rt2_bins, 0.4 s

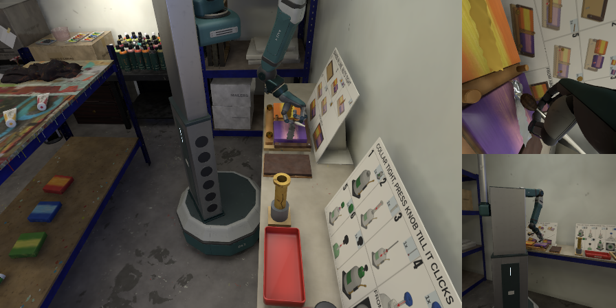R 237 -349 81, -24 -47 -85, 90 -43 -3, 1, tips 19 35 106, 19 56 108, 7 45 63. Base. Camera -360 -1125 735, 29 72 -64, 91 -42 -6

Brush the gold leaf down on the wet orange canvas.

0 129 130 117 127 128 130 255 128 128 128 128 128 128 128 128 128 128 128 128
